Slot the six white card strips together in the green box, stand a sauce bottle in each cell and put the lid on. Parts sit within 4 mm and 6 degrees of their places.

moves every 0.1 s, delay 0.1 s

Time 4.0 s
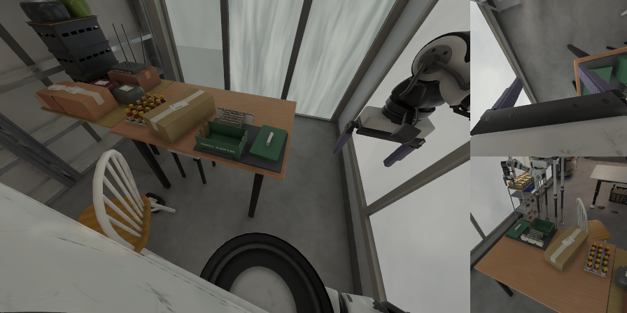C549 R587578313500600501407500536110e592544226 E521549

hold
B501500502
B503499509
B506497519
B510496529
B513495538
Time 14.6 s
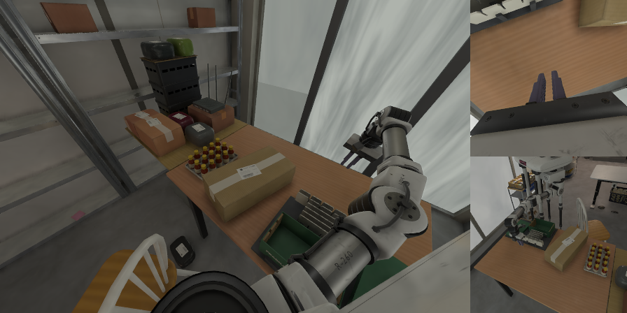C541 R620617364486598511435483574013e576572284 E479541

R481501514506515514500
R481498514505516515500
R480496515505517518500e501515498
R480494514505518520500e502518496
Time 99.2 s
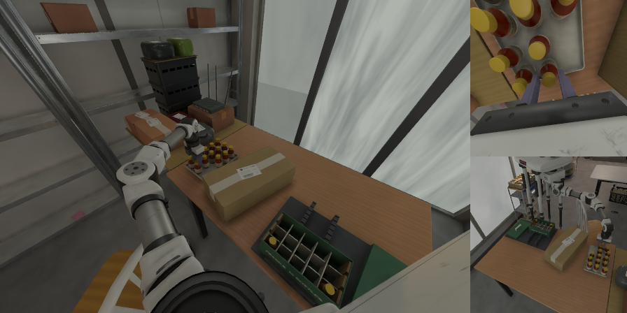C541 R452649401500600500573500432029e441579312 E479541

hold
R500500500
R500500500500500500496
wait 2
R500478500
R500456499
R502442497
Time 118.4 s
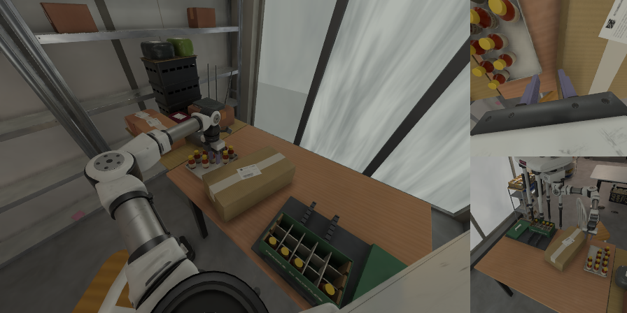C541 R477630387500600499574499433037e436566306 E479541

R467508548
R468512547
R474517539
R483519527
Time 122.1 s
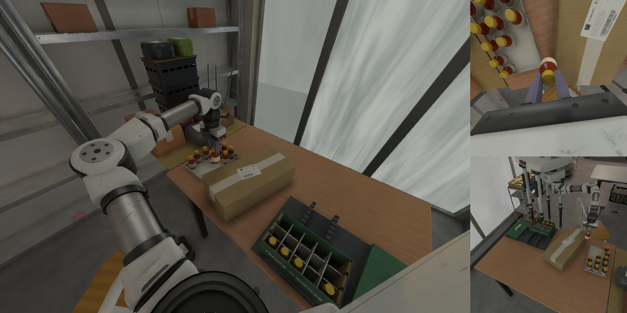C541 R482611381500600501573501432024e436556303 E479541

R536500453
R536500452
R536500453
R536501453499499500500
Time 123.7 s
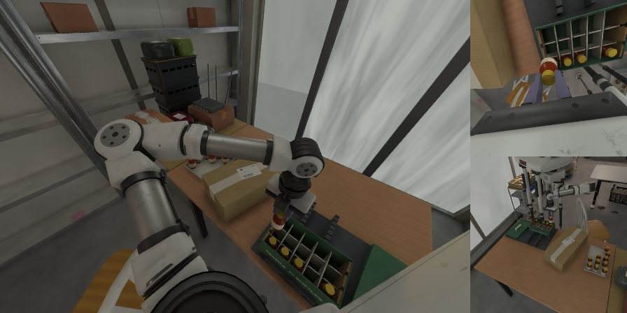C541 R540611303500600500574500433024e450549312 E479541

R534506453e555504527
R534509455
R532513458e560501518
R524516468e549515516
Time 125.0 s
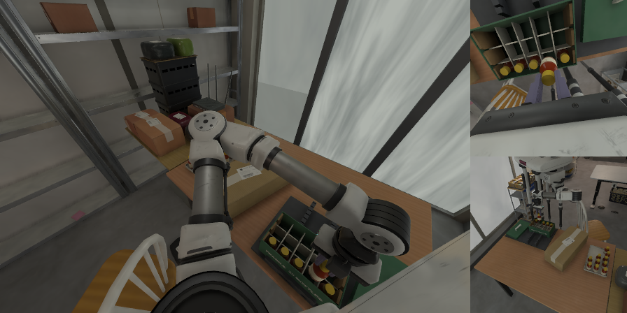C541 R561621274500600500574500433024e488553327 E479541

R500514500
R500520500
R500526500
R500531500
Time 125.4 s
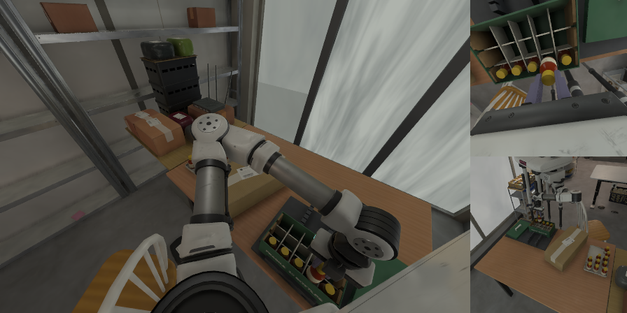C541 R561627274500600500574500433024e489555328 E479541

R500532500499500499500
R500531500
R500527500
R500519499
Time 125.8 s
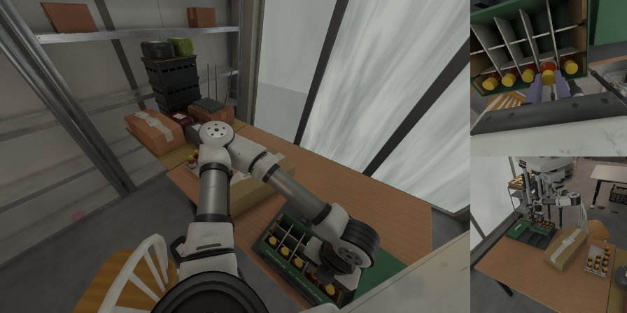C541 R561640275500600499574499433024e491561329 E479541

R500510500
hold
hold
R500501500500500500510
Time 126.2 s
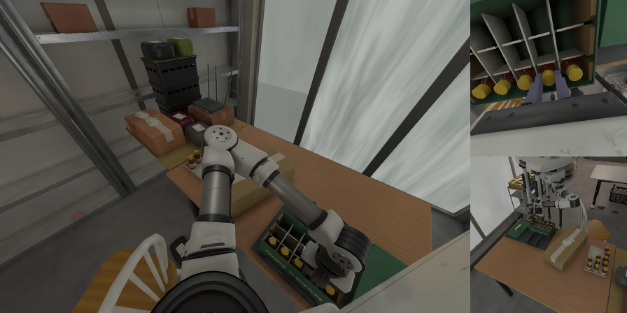C541 R561645275500600499574499433024e493564330 E479541

hold
hold
hold
hold
hold
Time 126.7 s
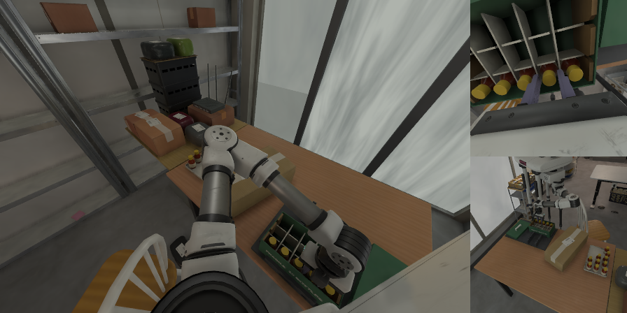C541 R561646274500600499574499433034e493564330 E479541

R500497500
R500487500
R498475503501499500503
R488469514501496500500
R476470526501493500500
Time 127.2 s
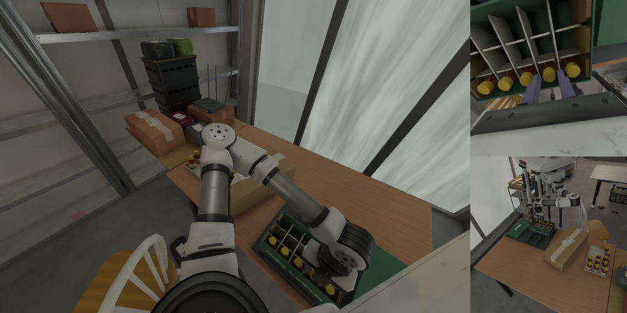C541 R561640275500600499574499433034e491561329 E479541

R467478536501491500500e435491484
R463486541501490500500e431499479
R462492543500490500500
R462495543501490501500
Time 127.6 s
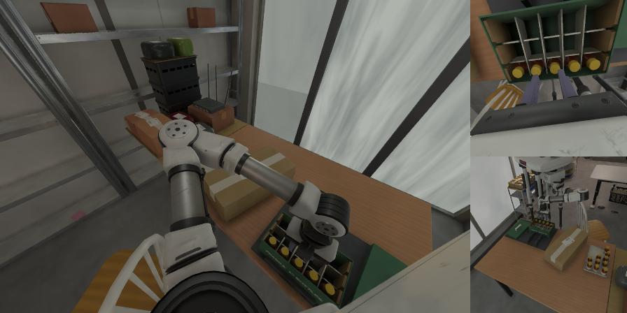C541 R549631288501600501582500442037e467557323 E479541

R462496543501491501500
R461497543501491500500
R461498543501490500500
R461499543502490500500
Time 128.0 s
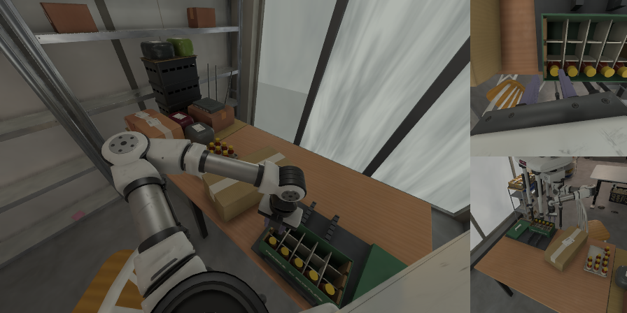C541 R533629306501600501589500454037e443558310 E479541

R462499543502491501500
R462499544501491500500
R462500544501490500500
R461500543501490500500
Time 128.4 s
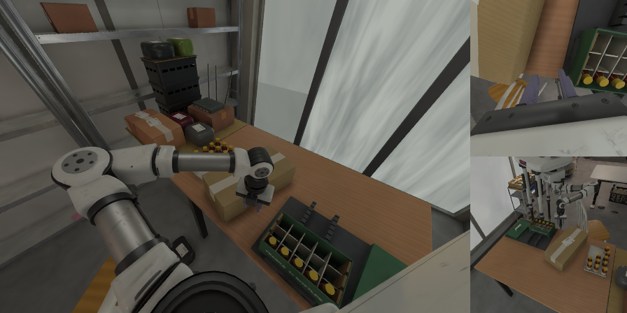C541 R517628324500600503594501466037e430559298 E479541

R462500543502490500500e487506485
R462500543502491500500e491506489
R461500544501491501500e492507492
R461500543501490501500e496505496
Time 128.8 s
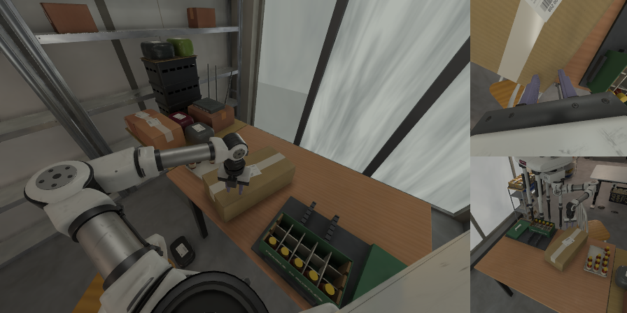C541 R501629342500600505598500480037e424562292 E479541

R462500543501490500500
R462500543502490500500
R462500544502491500500
R462500544502491500500
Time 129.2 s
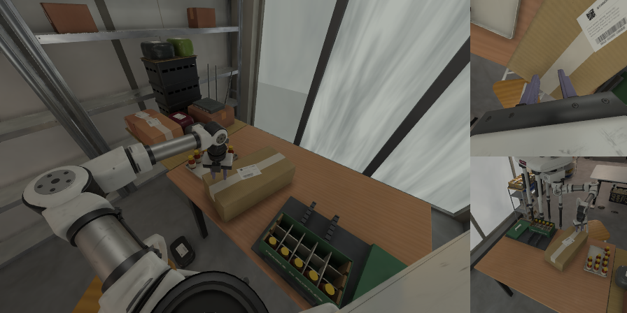C541 R484629360500600506600501494037e423564291 E479541

R461501544501491500500
R461502543501490500500
R462503544502490500500
R463503544502491500500
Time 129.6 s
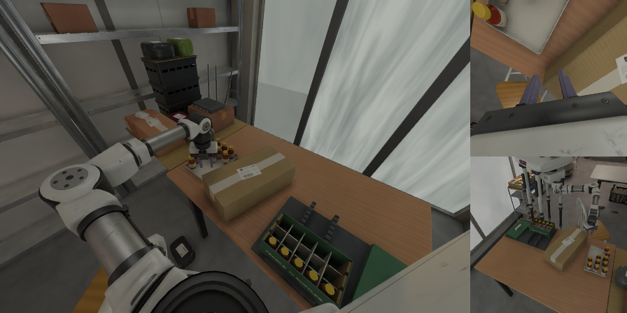C541 R468629378499600506600500507037e426566295 E479541

R462505544502491501500
R462507543502490501500
R464511543502490500500
R467514541501491500500
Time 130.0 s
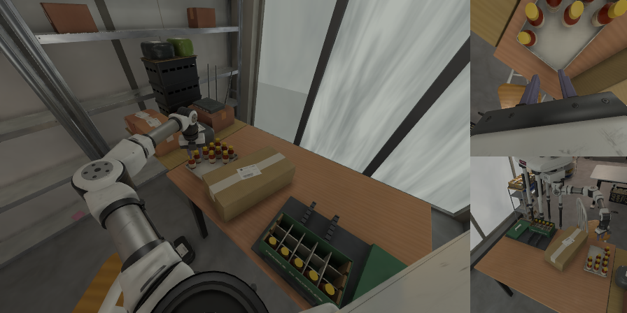C541 R452631395498600508598500521037e432569303 E479541

R476518530501493501500
R486518518501495501500
R494512508
hold
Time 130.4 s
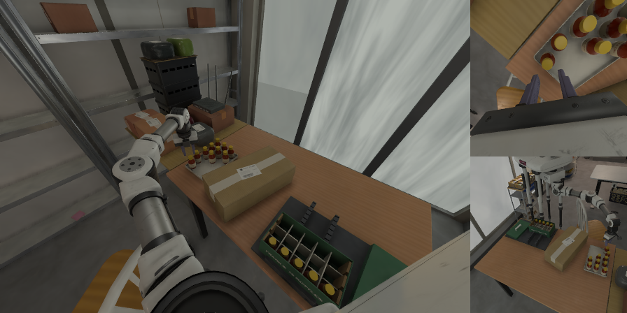C541 R441638408497600509595500531037e442575312 E479541

R501500501
hold
hold
hold
R501509501
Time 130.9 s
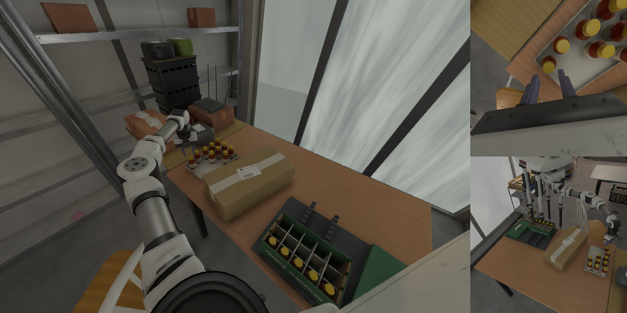C541 R441639408497600509595500532037e443576313 E479541

R501518502
R500524503
R499522502500500500484
R499514501
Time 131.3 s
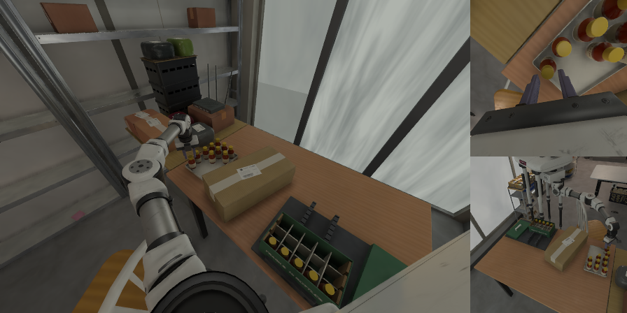C541 R441646409497600509595500532037e444579314 E479541

R500506500
hold
hold
hold
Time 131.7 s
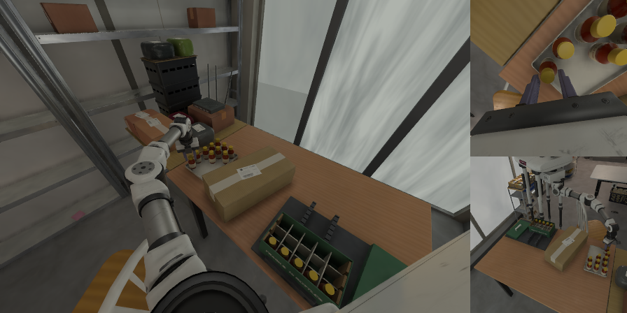C541 R441649409497600509595500532037e444581314 E479541

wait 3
R500500500500500500496
hold
hold
R500478500
R501456499500501500500
